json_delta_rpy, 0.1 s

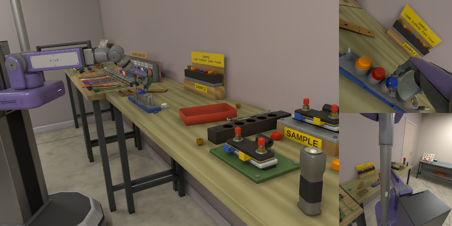R 642 53 79, 0 0 -100, 84 54 0, 22, tips 16 29 122, 24 66 123, 7 66 122, -8 29 64, -17 31 56. Base. Camera 1025 -1361 387, -17 94 -29, 99 15 -8

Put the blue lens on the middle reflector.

{"arm": {"grip": 0.23, "thumb": {"thumb_x": -0.6, "thumb_y": -5.6, "thumb_z": 1.5}, "index": {"index_x": 0.5, "index_y": 3.5, "index_z": 0.5}, "middle": {"middle_x": 0.0, "middle_y": 3.0, "middle_z": 1.0}, "little": {"little_x": 0.0, "little_y": 0.0, "little_z": -1.3}}}
